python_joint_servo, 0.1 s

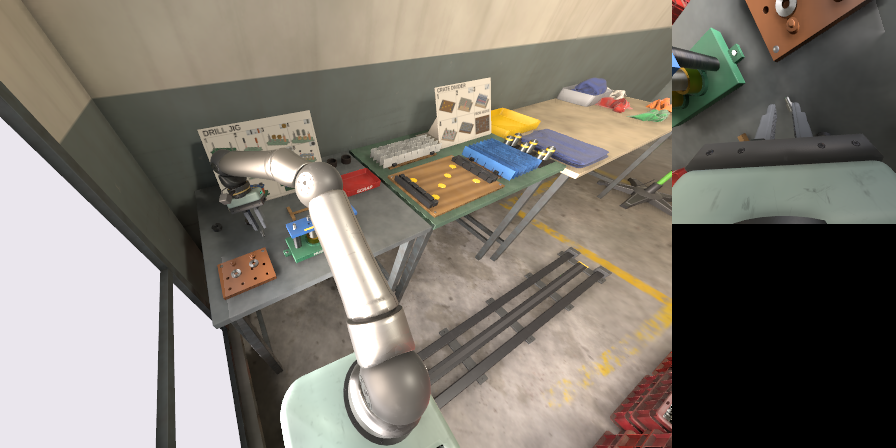R joints 3 58 45 61 -35 98 -125, 597 164 43, -35 -18 -92, 26 92 -28, 22. Torso joints 406. Base. Head -22 46. Camera 7 120 599, 64 -26 -72, -37 -93 0
arm.servo_j([0.051, 1.016, 0.790, 1.059, -0.609, 1.704, -2.179])
arm.gripper.move(0.022)
torso.move(0.406)
base.move(0.000, 0.000, 0.000)
head.move(-0.381, 0.803)

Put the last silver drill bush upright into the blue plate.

arm.servo_j([0.071, 1.092, 0.858, 0.951, -0.583, 1.801, -2.462])
head.move(-0.379, 0.803)
